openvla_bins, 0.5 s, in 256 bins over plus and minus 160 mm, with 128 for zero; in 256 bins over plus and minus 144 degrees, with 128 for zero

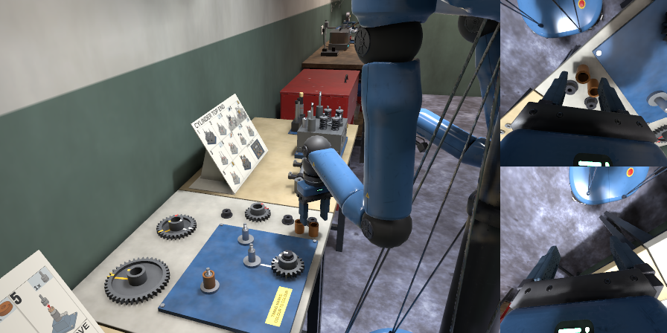R 482 29 1260, 4 90 43, -76 31 -57, 94. L 191 153 1132, 4 90 43, -94 18 -30, 58. Base. Camera 697, -4 -90 -43

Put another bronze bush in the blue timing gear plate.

128 128 128 128 128 128 255 130 151 140 128 128 128 157 128 128 128
